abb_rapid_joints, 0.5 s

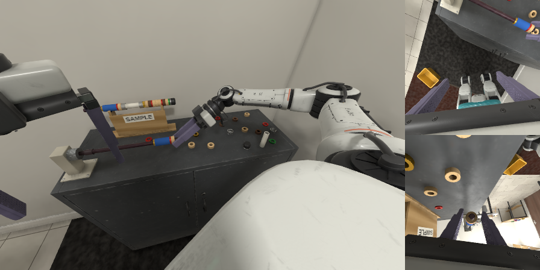R joints 73 78 -83 97 -40 52 124, 492 -266 82, 29 78 -56, -83 50 26, 48. L joints 120 14 -87 92 -60 98 -98, 373 4 249, 0 0 -100, 0 -100 0, 128. Torso joints 379. Head -44 40. Camera 131 -59 453, 54 -53 -65, -70 -72 0
T_ROB_R: MoveAbsJ [72.6,78.3,-82.9,96.7,-40.5,52.4,123.7], vmax, fine, tool0;
T_ROB_R: g_MoveTo 47.7;
T_ROB_L: MoveAbsJ [120.2,13.5,-86.9,92.4,-59.9,98.2,-98.0], vmax, fine, tool0;
T_ROB_L: g_MoveTo 128.0;
Set_torso [379.4];
Set_head [-44.3,40.5];

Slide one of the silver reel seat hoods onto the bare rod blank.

T_ROB_R: MoveAbsJ [80.6,82.7,-79.9,94.5,-56.3,73.5,127.4], vmax, fine, tool0;
Set_head [-44.2,40.4];
